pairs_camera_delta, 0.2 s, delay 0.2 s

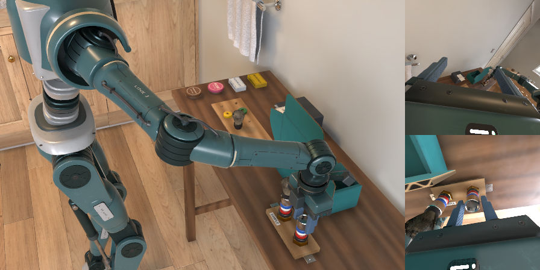R 243 207 1139, -1 77 64, 39 59 -71, 39. L -104 -581 1427, 89 34 -32, -43 37 -82, 110. Base. Camera 962, -1 -78 -63

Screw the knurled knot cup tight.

R: position x=+0 y=+0 z=+0 rotation rx=+0.0 ry=-20.8 rz=-17.1 grip=-39 | L: position x=+0 y=+0 z=+0 | base forward=+0 left=+0 turn_left=+0.0
